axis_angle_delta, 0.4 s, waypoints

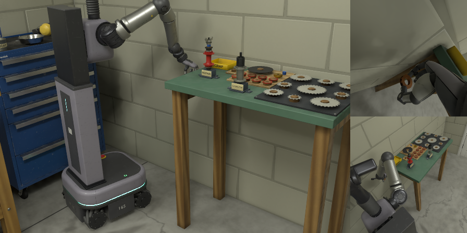R 515 -229 770, 4 5 -100, 72 -70 -1, 16, tips 13 18 91, 14 56 93, 5 38 53, -9 36 47. Base. Camera -811 -1860 1390, 55 75 -38, 80 -60 -3

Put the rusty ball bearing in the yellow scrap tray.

position: 0.3 -2.1 15.3; rotation: -0.55 -0.42 -0.72 0.7; gripper: 0.1; thumb: -0.1 0.3 -0.1; index: 0.1 -0.9 -0.4; middle: 0.0 0.0 0.0; ring: 0.0 0.0 0.0
base: 0.0 0.0 0.0
